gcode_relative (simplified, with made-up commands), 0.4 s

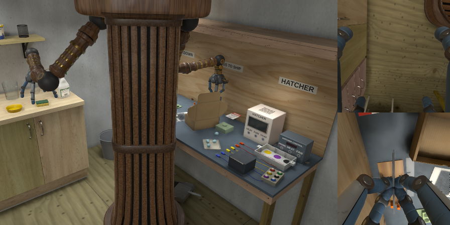R 526 -559 1034, 1 0 -100, 28 96 0, 4, tips 0 -12 178, 11 0 178, 1 11 178, -11 -1 178. L 263 715 1119, 0 0 -100, 0 -100 0, 195, tips 0 110 179, 110 0 179, 0 -110 179, -110 0 179. Base. Camera -1605 -21 1858, 91 -7 -42, -6 -100 3

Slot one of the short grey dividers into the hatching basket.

T1 G91 G1 X-86.6 Y-46.6 Z48.9 A-0.1 B0.1 C-0.4 S0.0
T1 M100 (index) 0.1 -1.1 -0.7
T1 M100 (middle) 0.0 1.5 1.4
T1 M100 (ring) 0.0 1.0 0.9
